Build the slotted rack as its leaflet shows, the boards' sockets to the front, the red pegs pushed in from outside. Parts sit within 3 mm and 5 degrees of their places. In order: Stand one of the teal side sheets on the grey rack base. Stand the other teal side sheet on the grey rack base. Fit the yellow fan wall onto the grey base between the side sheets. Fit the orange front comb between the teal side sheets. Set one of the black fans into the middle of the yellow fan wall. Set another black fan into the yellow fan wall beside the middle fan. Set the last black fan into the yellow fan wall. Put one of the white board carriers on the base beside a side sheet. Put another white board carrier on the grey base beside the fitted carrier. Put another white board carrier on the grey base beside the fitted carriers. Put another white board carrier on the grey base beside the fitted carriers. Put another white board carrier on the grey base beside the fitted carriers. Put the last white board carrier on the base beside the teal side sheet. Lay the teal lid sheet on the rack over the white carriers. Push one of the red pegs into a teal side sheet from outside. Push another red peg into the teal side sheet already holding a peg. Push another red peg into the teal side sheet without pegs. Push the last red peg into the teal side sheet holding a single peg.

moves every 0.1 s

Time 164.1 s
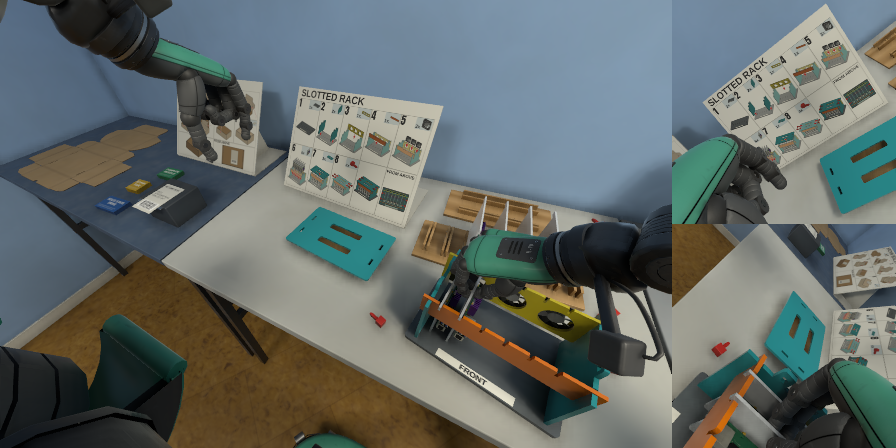C544 R546593304508598516419497559000t515541624i523554625m507553625r490543556l478542551e615548219 L454541340500600500454500411036t515488625i515418625m506456574r490460566l479461559e379534279 E528537

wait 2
R500500500t501513495i499493497m499494497
Rt500506498i500497499m500497499
Rt500499500i500501500m500501500
Rt500499500
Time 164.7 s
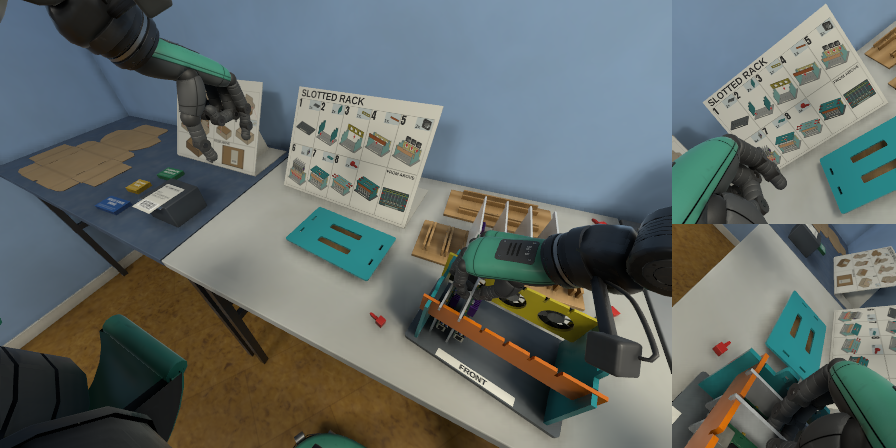C544 R546593304508598516419497559001t515539625i524555625m507554626r490543556l478542551e615548219 L454541340500600500454500411036t515488625i515418625m506456574r490460566l479461559e379534279 E528537

Rt500499500i499502500m500502500
Rt500498500i500502500m500502500
Rt500495500i500505500m500505500
Ri500504500m500507500r500497503l500499501
Ri500502500m500507500r500498506l501498505
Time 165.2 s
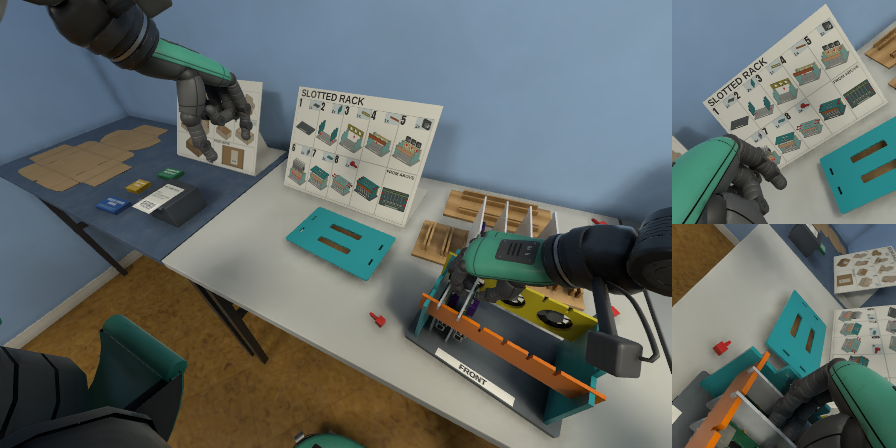C544 R546593304508598516419497559009t515534625i523560625m506557624r490541558l478541551e615548219 L454541340500600500454500411036t515488625i515418625m506456574r490460566l479461559e379534279 E528537

Rm500507501r500499505l500499504
R499500500r500500503l501499506
Rm500507502r500500502
Rr500500502l501499504
